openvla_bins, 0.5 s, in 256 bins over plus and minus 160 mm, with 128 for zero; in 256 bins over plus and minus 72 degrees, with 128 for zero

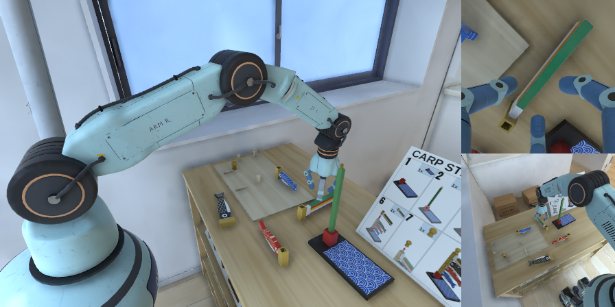R 306 127 830, 7 84 54, 61 39 -69, 52, tips 0 -34 146, 29 17 146, -29 17 146. Base. Camera 606, -7 -88 -47

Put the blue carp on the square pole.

105 86 159 150 93 99 92 128 128 128 128 128 128 128 128 128 128 128 128
